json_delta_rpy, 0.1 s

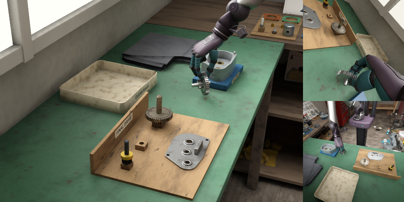R 520 4 85, -2 -3 -100, 70 72 -4, 7, tips 15 37 124, 23 59 125, 6 58 126, -10 43 56, -22 42 51. Camera -77 1358 770, 45 -76 -47, -86 -51 1

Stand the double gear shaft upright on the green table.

{"arm": {"position": {"x": 2.3, "y": 3.2, "z": -0.7}, "rotation": {"roll": 0.9, "pitch": -1.3, "yaw": -2.3}, "grip": 0.00}}
